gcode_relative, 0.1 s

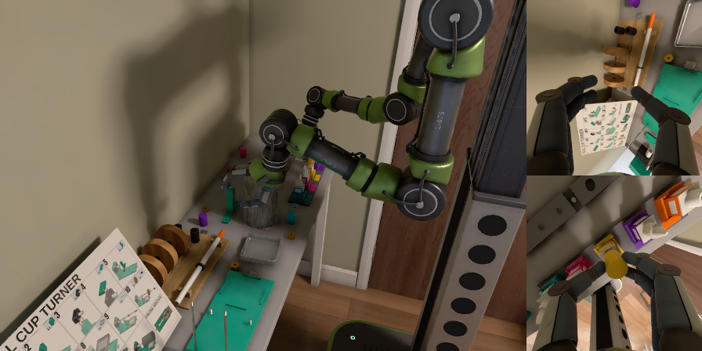R 431 -389 899, -8 -17 -98, -49 -85 19, 19, tips 0 -18 144, 12 18 146, -12 18 146. L 506 202 1088, 71 0 -71, -71 0 -71, 47, tips 0 33 145, 12 -31 147, -12 -31 147. Base. Camera 157 1104 1751, 25 -81 -53, -95 -30 2

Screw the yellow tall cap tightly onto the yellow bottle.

T1 G91 G1 X0.5 Y0.0 Z-0.1 A0.2 B-0.2 C-6.1 S4.7
T2 G91 G1 X0.0 Y0.0 Z0.0 A0.0 B0.0 C0.0 S47.4
